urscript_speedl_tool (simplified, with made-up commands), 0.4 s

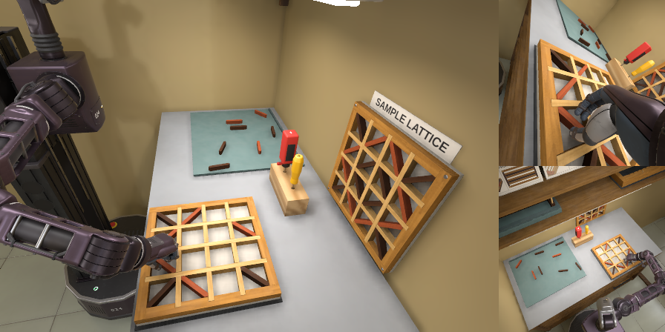R -184 575 350, 5 100 1, 52 -4 85, 19, tips 12 24 104, 20 55 105, 5 55 105, -8 35 55, -18 33 49. Base. Camera 614, 3 61 79, 100 -5 0

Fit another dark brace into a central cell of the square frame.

speedl(in_tool([0.051, 0.137, -0.081, 0.03, 0.01, 0.32]), a=5)
rq_move(194)
set_thumb([0.000, 0.000, 0.000])
set_index([0.000, 0.000, 0.000])
set_middle([0.000, 0.000, 0.000])
set_ring([0.000, 0.000, 0.000])
set_little([0.000, 0.000, 0.000])
set_base([0.000, 0.000, 0.000])
